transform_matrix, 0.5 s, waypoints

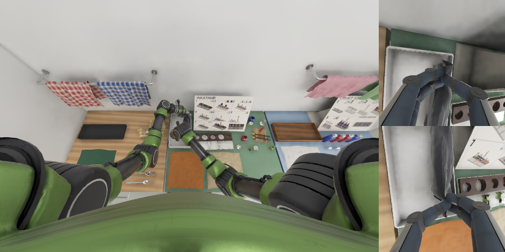R 456 49 103, 27 -26 -93, 0 -96 27, 0, tips 0 8 139, 12 16 145, -12 17 145. L 636 41 106, 28 -26 -93, -1 -96 27, 0, tips 0 7 141, 12 -3 144, -12 -2 144. Base. Head 0 63. Camera 98 1 959, 46 0 -89, 0 -100 0
right matrix: 0.962 -0.005 0.273 0.456 0.070 -0.963 -0.261 0.049 0.264 0.270 -0.926 0.103; gripper: 0.000; thumb: 0.000 0.008 0.139; index: 0.012 0.016 0.145; middle: -0.012 0.017 0.145
left matrix: 0.960 -0.006 0.279 0.636 0.068 -0.964 -0.257 0.041 0.270 0.266 -0.925 0.106; gripper: 0.000; thumb: 0.000 0.007 0.141; index: 0.012 -0.003 0.144; middle: -0.012 -0.002 0.144
base: 0.000 0.000 0.000
head: 0.002 1.093

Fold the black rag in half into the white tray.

right matrix: 0.962 -0.004 0.272 0.454 0.079 -0.952 -0.296 0.069 0.260 0.306 -0.916 0.091; thumb: 0.000 0.024 0.128; index: 0.012 -0.002 0.138; middle: -0.012 -0.001 0.138
left matrix: 0.961 -0.006 0.277 0.636 0.078 -0.953 -0.292 0.060 0.266 0.302 -0.915 0.094; thumb: 0.000 -0.011 0.131; index: 0.012 0.013 0.135; middle: -0.012 0.012 0.136
